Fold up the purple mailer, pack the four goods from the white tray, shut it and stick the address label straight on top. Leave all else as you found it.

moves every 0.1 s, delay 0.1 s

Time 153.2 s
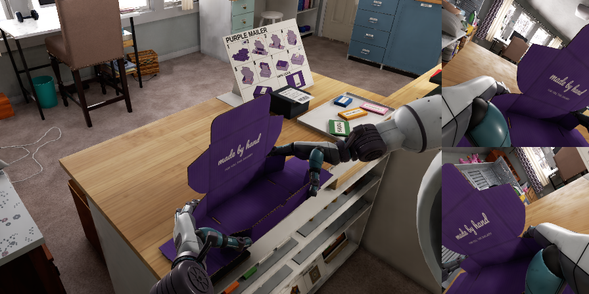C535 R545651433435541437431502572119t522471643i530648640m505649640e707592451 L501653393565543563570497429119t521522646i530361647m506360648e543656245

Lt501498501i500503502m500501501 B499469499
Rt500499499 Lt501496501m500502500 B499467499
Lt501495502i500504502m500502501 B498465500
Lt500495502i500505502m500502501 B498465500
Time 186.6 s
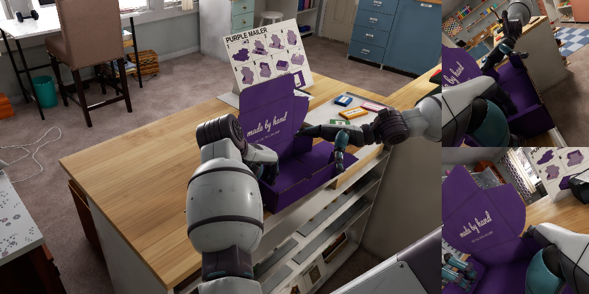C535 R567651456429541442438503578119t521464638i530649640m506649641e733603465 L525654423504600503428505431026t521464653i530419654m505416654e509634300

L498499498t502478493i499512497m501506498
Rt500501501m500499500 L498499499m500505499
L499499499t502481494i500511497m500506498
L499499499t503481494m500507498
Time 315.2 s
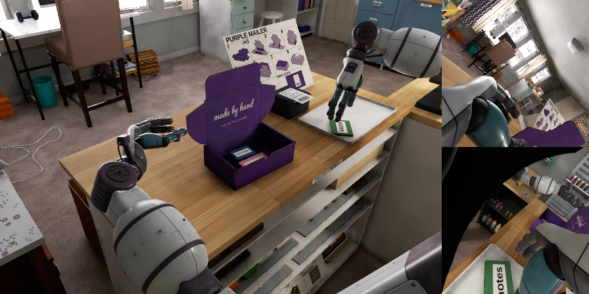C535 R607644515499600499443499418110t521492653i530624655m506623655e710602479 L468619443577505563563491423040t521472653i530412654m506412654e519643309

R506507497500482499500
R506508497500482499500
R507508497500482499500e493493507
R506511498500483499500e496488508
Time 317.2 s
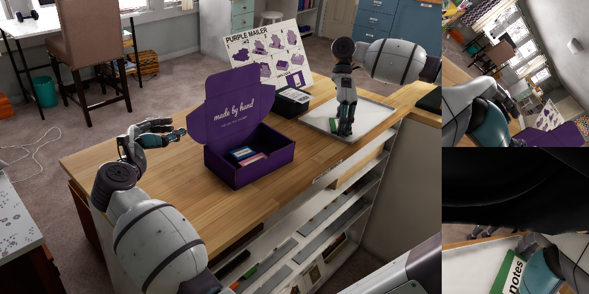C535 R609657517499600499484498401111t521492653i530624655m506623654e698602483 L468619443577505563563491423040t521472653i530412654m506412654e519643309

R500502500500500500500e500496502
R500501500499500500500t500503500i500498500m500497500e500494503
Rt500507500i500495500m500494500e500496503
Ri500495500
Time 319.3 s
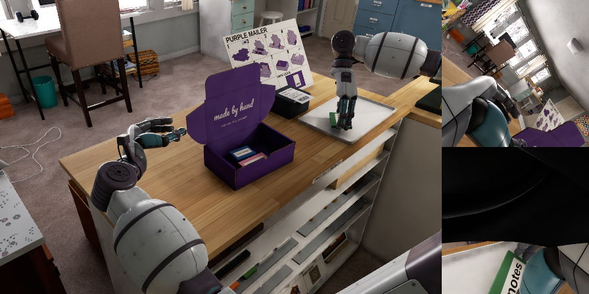C535 R607650516500600499483499401097t521499653i530616654m506615654e699598485 L468619443577505563563492423040t521472653i530412654m506412654e519643309

R466482478500515500500e495499502
R460489474500517500500e494507499
R459487475500518501500e493506499
R460490474499519501500
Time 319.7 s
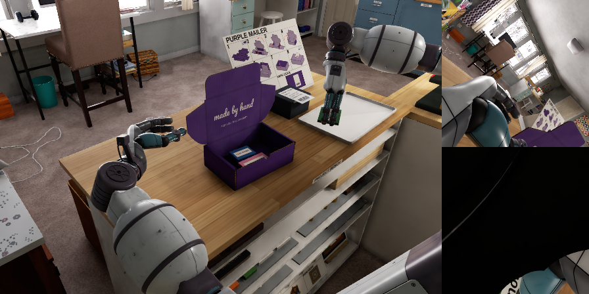C535 R590641506501600499459500409097t521499653i530616654m506615654e695597487 L468619443577505563563491423040t521472653i530412654m506412654e519643309

R460490473499519501500e491514496
R460490474500519501500e489515495
R460490474500519501500
R458490473500518502500
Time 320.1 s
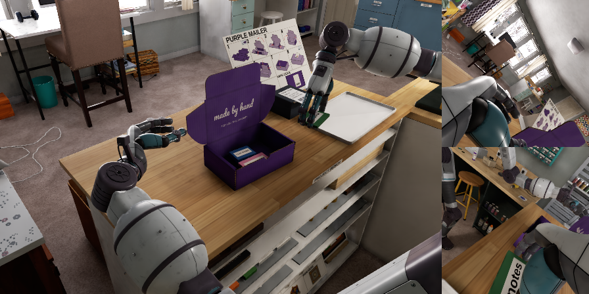C535 R573637494501600499435500424096t521499653i530616654m506615654e690602485 L468619443577505563563492423040t521472653i530412654m506412654e519643309

R457492472500516502500
R455494472500513501500
R454496472500509501500
R453499471500505501500
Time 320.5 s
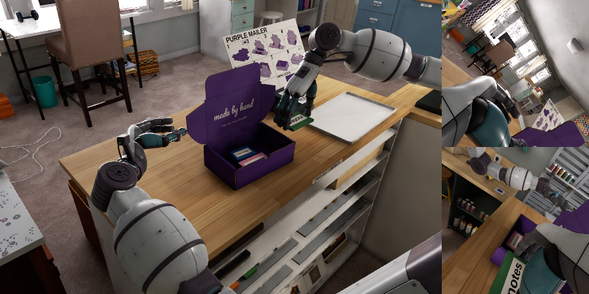C535 R554634482500600499422499438096t521499653i530616654m506615654e679606485 L468619443577505563563492423040t521472653i530412654m506412654e519643309

R453499471500503501500
R453499471500502501500
R454500472500502501500
R454502472500502501500
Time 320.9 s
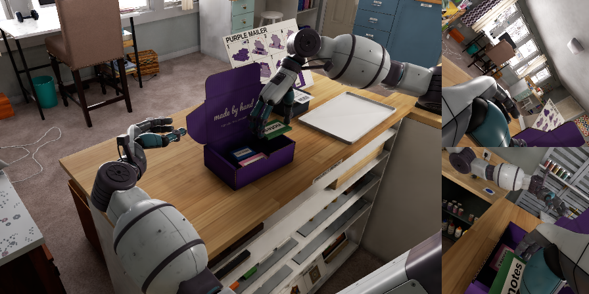C535 R534634470500600498419499441096t521499653i530616654m506615654e660610483 L468619443577505563563491423040t521472653i530412654m506412654e519643309

R457507473501502501500e462505492
R469524482e477509491
R484539490500501501500
R496539497
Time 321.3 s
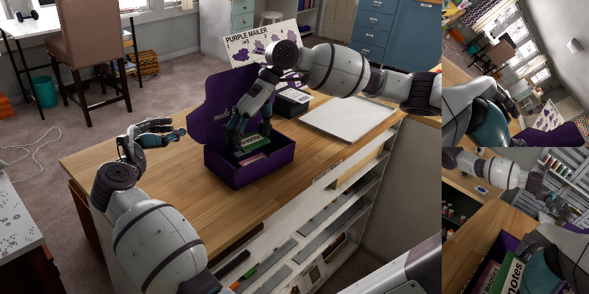C535 R520643461500600499418499442097t521499653i530616654m506615654e649614478 L467619443577505563563491423040t521472653i530412654m506412654e519643309

R500526500
R500512501
R500506499
R500501500
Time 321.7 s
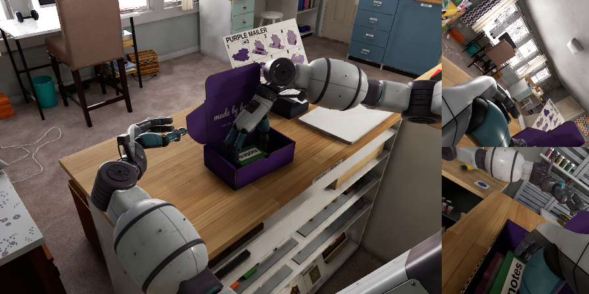C535 R520650461499600499418498443096t521499653i530616654m506615654e650617476 L468619443577505563563491423040t521472653i530412654m506412654e519643309

hold
hold
hold
hold
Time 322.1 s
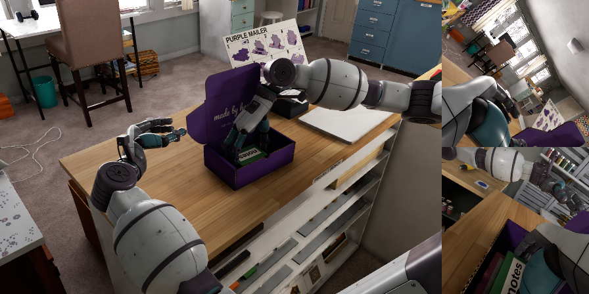C535 R520650461499600499418498443096t521499653i530616654m506616654e650617476 L468619443577505563563491423040t521472653i530412654m506412654e519643309

R500500501
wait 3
R500502500t501509501i500494501m500496500 L502501513500504500500
R500503500t501510501 L503501524500508500500
Rt500503500i500498500m500499500 L502501521
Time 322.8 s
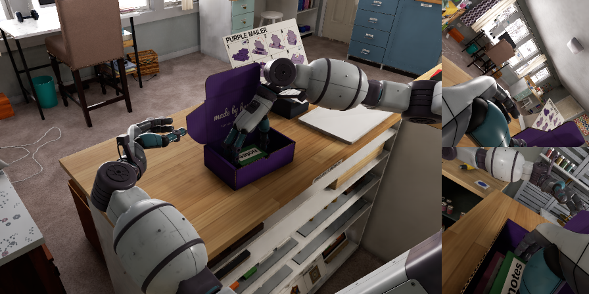C535 R520651461499600499418498443096t521499653i530615655m506615654e650617476 L468619446580505560560492421040t521472653i530412654m506412654e517641315

Rt500499500i500501500m500501500
Ri500501500m500501500 L500501500500500501500
Rt500499500i500501500m500501500
Rt500499500i500501500m500502500
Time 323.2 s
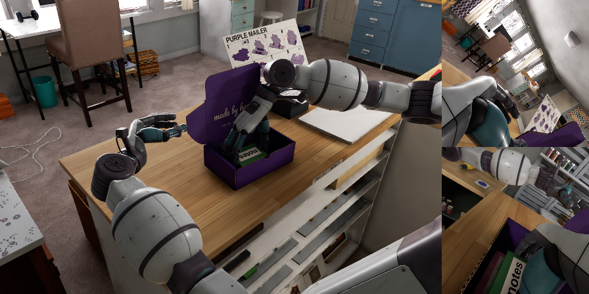C535 R520651462499600499418498443099t521497653i530617654m506616654e650617476 L469620449582505557558492419040t521472653i530412654m506412654e516641317

Rt500497500i500503500m500504500
Rt500494500i500507500m500506500
Rt500496500i500505500
Rt500499500
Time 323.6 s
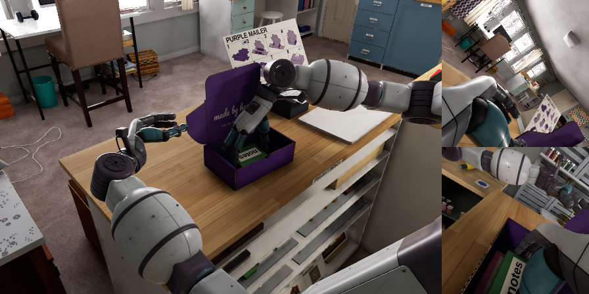C535 R520651462499600499418498443109t521492653i530623654m506622654e650617476 L469620450582505557558492419040t521472653i530412654m506412654e516641317

R500496500t500501500
R500477500
R502456501500501500500t500502500i500497500m500498500
R513451506498504500500t500505500i500494500m500494500
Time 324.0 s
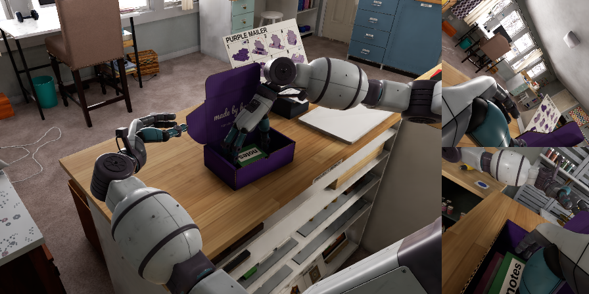C535 R520645462499600499418498443110t521493653i530623654m506623654e649614479 L469620450582505557558492419040t521472653i530412654m506412654e516641317

R526461511495508500500t500508500i500491500m500491500
R538474519492513501500t500510500i500490500m500489500
R546483523491516501500t500505500i500494500m500494500
R548488524491517501500t500505500i500495500m500495500
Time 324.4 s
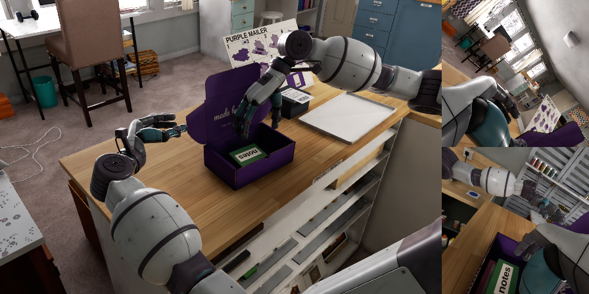C535 R532629467497600492411493456088t521503653i530612654m506612654e666611482 L468620449582505557558492419040t521472653i530412654m506412654e516641317

R544488522490517501500t500502500i500498500m500499500
R533487519490517501500t500508500i500494500m500497500e545493500
R522486517491517500500t500502500i500499500m500499500
R513484516491517500500t500504500i500498500m500498500
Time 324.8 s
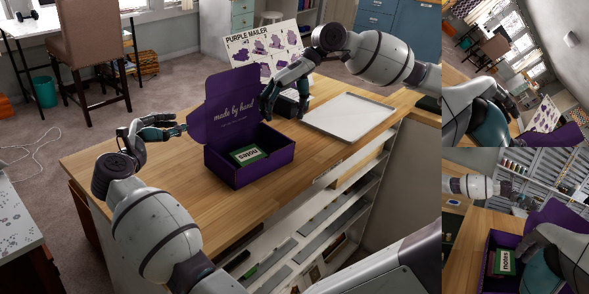C535 R549623476492598480403488481079t521508653i530606654m506609654e685609482 L469620449582505557558492419040t521472653i530412654m506412654e516641317

R507484514491517501500t500499500i500502500m500500501
R504484513492517501500
R503483513492517501500
R503483512492517501500
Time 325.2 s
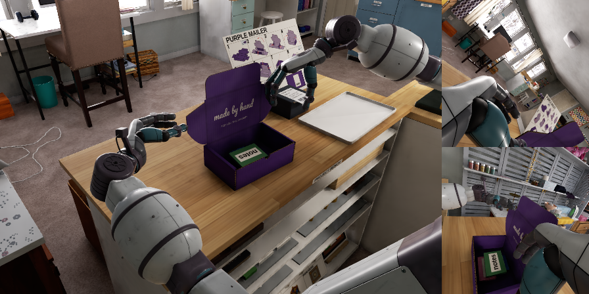C535 R551616482484594470401486508079t521508653i530608654m506608655e691607482 L469620449582505557558492419040t521472653i530412654m506412654e516641317

R503484512492518501500m500500499
R503484512492518500500
R502483512492517501500
R502482512492517501500
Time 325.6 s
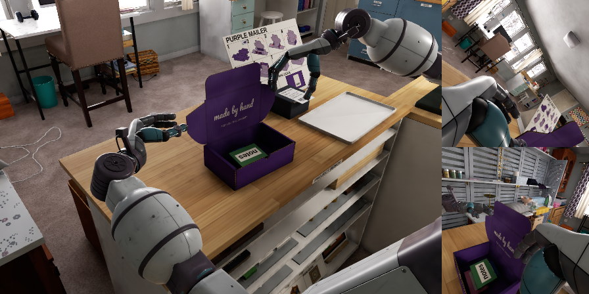C535 R552608487475590464407488535080t521508653i530608654m506608654e695606482 L469620449582505557558492419040t521472653i530412654m506412654e516641317

R502483512492517501500
R503482512493517501500
R503483512492517501500
R502483512492517501500
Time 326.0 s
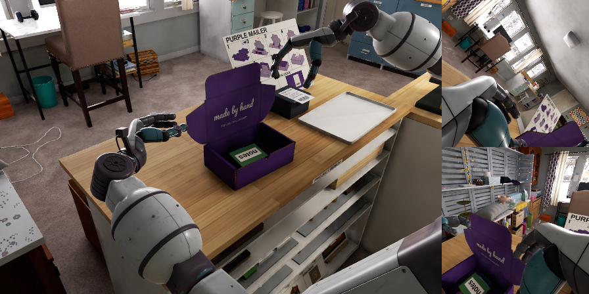C535 R553601492464585461419492559080t521508653i530608654m506608654e697605482 L469620449582505557558492419040t521472653i530412654m506412654e516641317

R499484510492517500500
R490485508493517500500
R480487505493516501500 L500500500
R464494498496510500500
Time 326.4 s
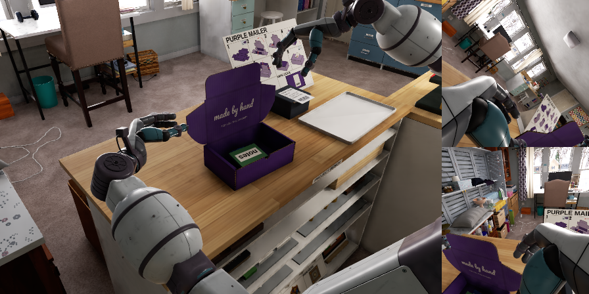C535 R551594496455580462435499576080t521508653i530608654m506608654e695605483 L469619450582505557558492419040t521472653i530412654m506412654e516641317

R454501493499504500500
R466503493
hold
hold
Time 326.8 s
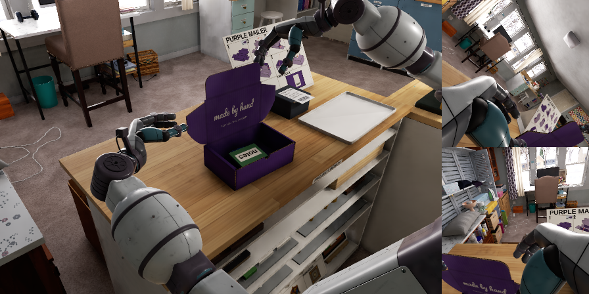C535 R535593494451579463442503582080t521508653i530608654m506608654e678608484 L468620450582505557558492419040t521472653i530412654m506412654e516641317

hold
hold
hold
R497501499 L498502500
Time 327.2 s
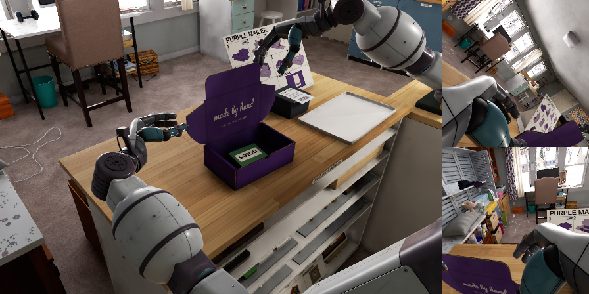C535 R536593494451579463442502582080t521508653i530608654m506608654e679608484 L469619450582506557558492419040t521472653i530412654m506412654e516641317

R498501499 L498501500
L499500500
R500500500
hold
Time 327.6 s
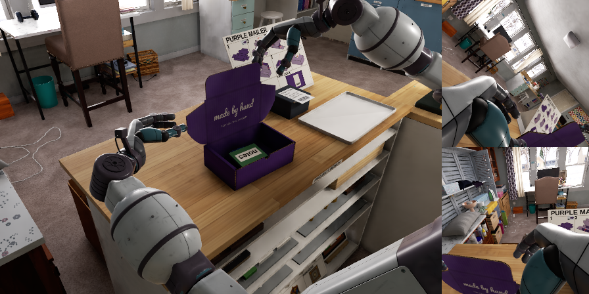C535 R535593494451579463442502582080t521508653i530608654m506608654e678608484 L468620449582505557558492419040t521472653i530412654m506412654e516641317

hold
R479497491 L517502512t500496500i500503500m500503500
R460495482 L534502525t500495500i500504500m500504500
R454496476 L541503531i500504500m500504500
